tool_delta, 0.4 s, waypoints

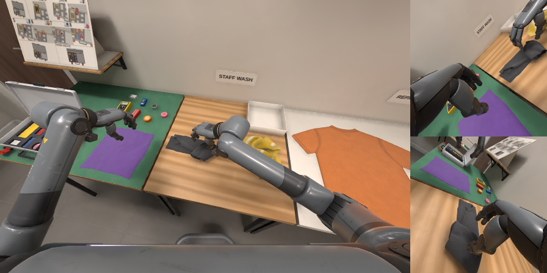R -12 550 385, -10 99 10, -76 -14 63, 56, tips 16 11 124, 27 83 125, 6 83 125, -16 84 121. L -306 462 376, 4 99 9, -47 10 -87, 44, tips 16 -17 123, 26 -77 125, 6 -77 124, -15 -77 121. Base. Head 0 53. Camera 1436, 0 80 61, 100 0 0

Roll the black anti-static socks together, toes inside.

R492467511473499507503t500498500i500501500m500501500r500500500 L500500500500500501501t500500500i500500500m500500500r500500500 B500500500
